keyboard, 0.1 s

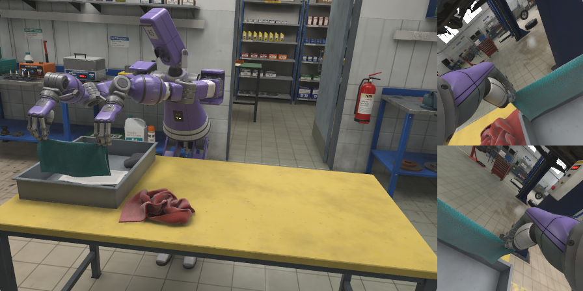R -606 406 1152, -2 98 -17, -11 -17 -98, 0, tips 14 40 125, 23 51 126, 4 51 126, -13 47 122. L -387 408 1127, -2 99 -17, 10 17 98, 0, tips 17 -44 122, 22 -58 126, 4 -54 124, -12 -51 122. Base. Camera 1453, 2 33 94, 100 -5 0

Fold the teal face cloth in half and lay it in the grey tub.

B 0 -4 -0.1
